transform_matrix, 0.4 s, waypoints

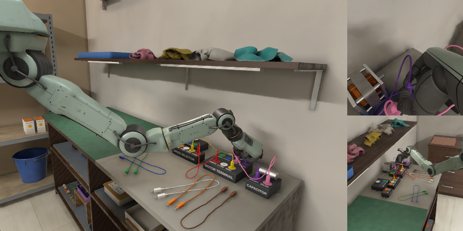R 792 -397 69, 42 33 -85, 45 -88 -12, 0, tips 21 42 129, 24 68 131, 8 54 75, -13 52 67. Base. Camera -25 -810 468, 65 72 -25, 75 -66 3
matrix: 0.786 0.455 0.418 0.792 0.337 -0.883 0.327 -0.397 0.518 -0.116 -0.847 0.069; gripper: 0.000; thumb: 0.021 0.042 0.129; index: 0.024 0.068 0.131; middle: 0.008 0.054 0.075; ring: -0.013 0.052 0.067
base: 0.000 0.000 0.000

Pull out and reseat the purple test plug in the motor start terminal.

matrix: 0.796 0.549 0.254 0.794 0.399 -0.792 0.462 -0.398 0.455 -0.267 -0.850 0.069; thumb: 0.025 0.060 0.119; index: 0.028 0.050 0.121; middle: 0.008 0.054 0.076
